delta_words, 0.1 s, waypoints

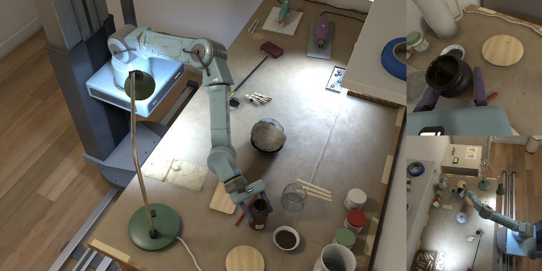R 123 1035 578, 43 41 -80, -88 0 -47, 56. Base. Camera 1100, -1 76 65, 100 2 0

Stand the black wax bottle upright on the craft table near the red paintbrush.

R right 0 tipaway 0 open 16 B500500500
